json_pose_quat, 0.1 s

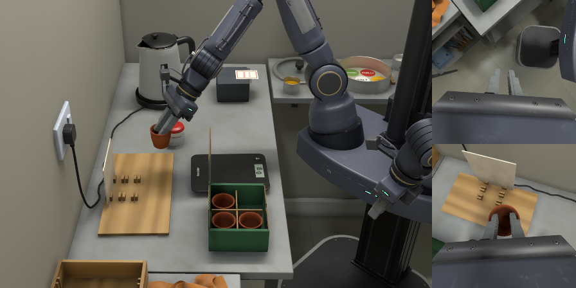R 487 -437 147, 57 -23 -79, -36 -93 0, 23. L 422 194 214, 0 -31 -95, -100 0 0, 16. Base. Camera 1325 585 1046, -58 -56 -58, -70 72 1
{"right": {"position": [0.487, -0.437, 0.147], "rotation": [0.062, 0.929, -0.175, 0.321], "gripper": 0.023}, "left": {"position": [0.422, 0.194, 0.214], "rotation": [0.112, 0.698, -0.699, 0.109], "gripper": 0.016}, "base": [0.000, 0.000, 0.000]}

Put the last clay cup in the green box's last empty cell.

{"right": {"position": [0.460, -0.389, 0.144], "rotation": [0.058, 0.931, -0.163, 0.321], "gripper": 0.024}}
